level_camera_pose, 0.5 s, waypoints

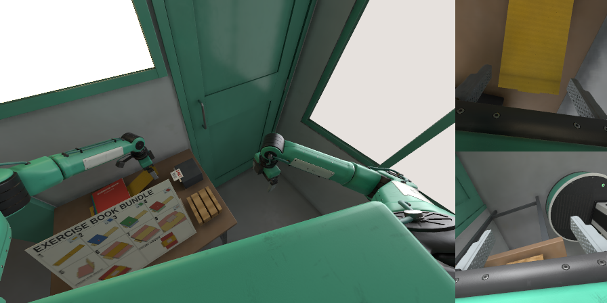R 152 609 349, 0 100 0, 41 -1 -91, 110. L -402 701 453, 0 100 0, -61 0 79, 110. Base. Head -15 50. Camera 788, 0 77 63, 100 0 0
R538652337500600500541499409110 L400675363500600500439500579110 B500500500 E500500

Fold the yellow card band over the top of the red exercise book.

L399675363500600499502501600110
